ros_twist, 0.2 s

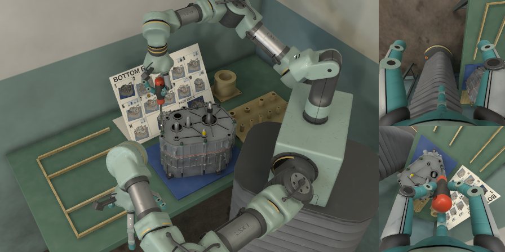R 523 -71 382, 0 0 -100, 84 -54 0, 27, tips 0 -20 146, 18 11 146, -20 11 146. L 409 369 312, 0 0 -100, 98 -19 0, 142, tips 0 82 146, 71 -41 147, -71 -41 147. Base. Camera 53 927 1295, 24 -67 -70, -94 -35 0

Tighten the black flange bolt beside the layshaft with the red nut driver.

right_twist: {linear: {x: -0.001, y: 0.000, z: -0.007}, angular: {x: 0.00, y: 0.00, z: 0.45}}
right_gripper: {position: 0.012}
right_thumb: {thumb_x: 0.000, thumb_y: 0.000, thumb_z: 0.000}
right_index: {index_x: 0.000, index_y: 0.000, index_z: 0.000}
right_middle: {middle_x: 0.000, middle_y: 0.000, middle_z: 0.000}
left_twist: {linear: {x: 0.000, y: 0.000, z: 0.000}, angular: {x: 0.00, y: 0.00, z: 0.00}}
left_gripper: {position: 0.142}
left_thumb: {thumb_x: 0.000, thumb_y: 0.000, thumb_z: 0.000}
left_index: {index_x: 0.000, index_y: 0.000, index_z: 0.000}
left_middle: {middle_x: 0.000, middle_y: 0.000, middle_z: 0.000}
cmd_vel: {linear: {x: 0.000, y: 0.000}, angular: {z: 0.00}}
